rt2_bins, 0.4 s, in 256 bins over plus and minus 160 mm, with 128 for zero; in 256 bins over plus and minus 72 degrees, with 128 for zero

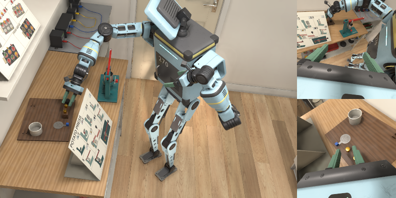R 715 -180 112, 65 31 -70, 43 -90 0, 36. L 308 254 445, 16 -76 -63, -97 -25 5, 110. Base. Camera 1274 1127 1533, -49 -53 -70, -79 60 10

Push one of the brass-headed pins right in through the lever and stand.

0 129 129 124 128 128 128 171 128 128 128 128 128 128 0 128 128 128
